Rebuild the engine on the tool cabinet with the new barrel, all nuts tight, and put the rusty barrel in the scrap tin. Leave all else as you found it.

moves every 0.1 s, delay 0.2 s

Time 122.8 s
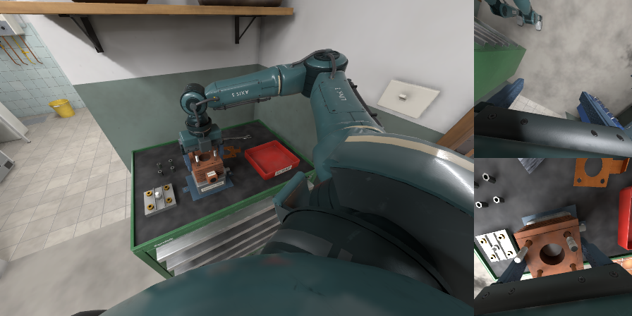C542 R473590342499600501590501544092e547523346 L368549207501600500430500428110e404503142 E454542

R500500500500500500490
R500500500500500500490
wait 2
R500487500e500492498
R500473500
R499458500
R499448500
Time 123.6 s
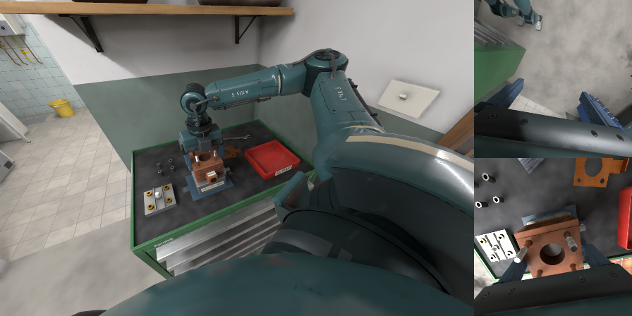C542 R473589342499600500590501544092e547522345 L368549207501600499430500428110e404503141 E454542

R499448500
R501453500
R506463502
R513473506
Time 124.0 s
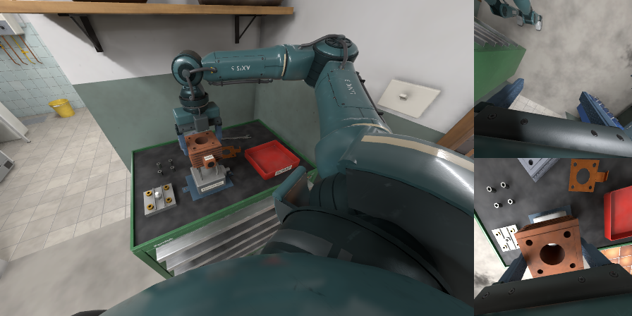C542 R473571342499600500590501544092e548516344 L368548207501600499430500428110e404503141 E454542

R527483514e522500495
R538491519501499498500e530506494
R543498522e536515493
R544502522e538520491
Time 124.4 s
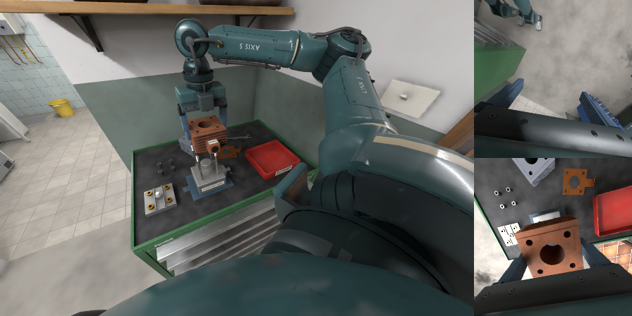C542 R479560345499600500590501544092e554515342 L368549207501600499430500428110e404503141 E454542

R543510521e537523489
R542519520500499500500e533524488
R540525520e530524487
R539526520
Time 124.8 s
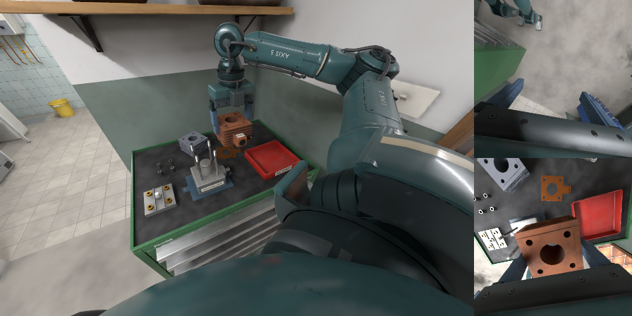C542 R497563355499600501589501545092e569523338 L368549207501600499430500428110e404503141 E454542

R538526519500499500500
R538526518
R538526518
R536524518
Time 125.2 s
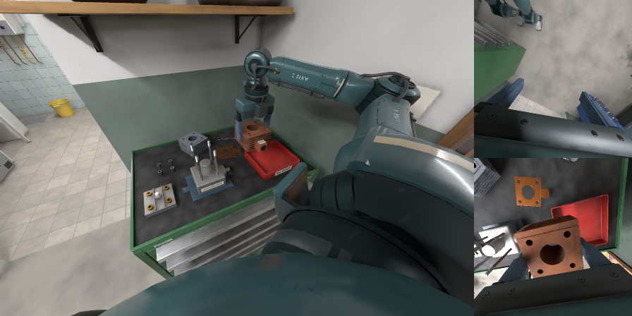C542 R514576363499600500589501546092e582534332 L368549207501600499430500428110e404503141 E454542

R528518514
R520511510
R510503505
hold
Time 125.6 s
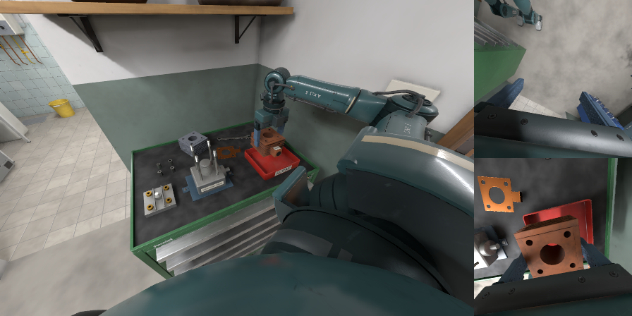C542 R529589371499600500589501546092e589540325 L368549207501600499430500428110e404503141 E454542

R498494499500499500500
hold
R499495499
hold
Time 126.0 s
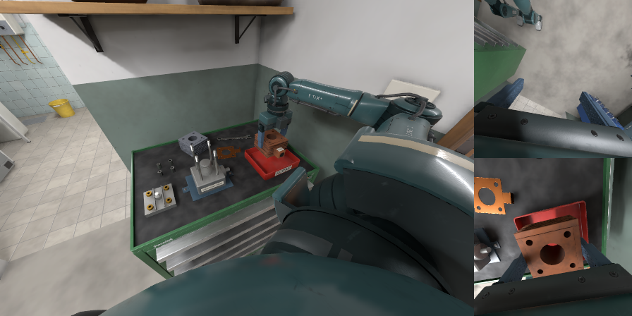C542 R532591373499600500588500547092e590541324 L368549207501600499430500428110e404503141 E454542

hold
hold
R500494498
R499494497
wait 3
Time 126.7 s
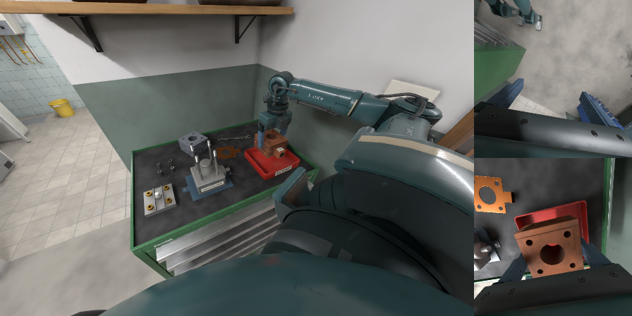C542 R532590372499600500588500547092e590541324 L368549207501600499430500428110e404503141 E454542

R502505500
R505515501
R505520500
R501518500
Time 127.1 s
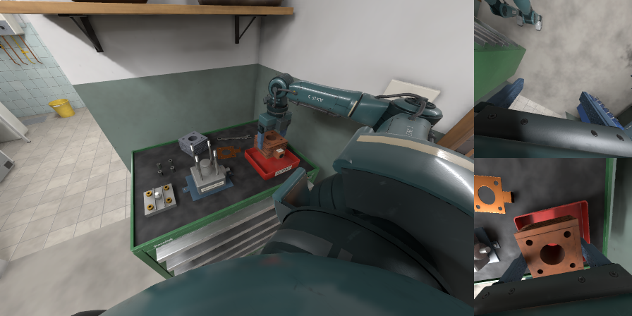C542 R533593372499600500588500547092e590541324 L368549207501600499430500428110e404503141 E454542

R499512499
R500506499e499504499
R500499499
hold
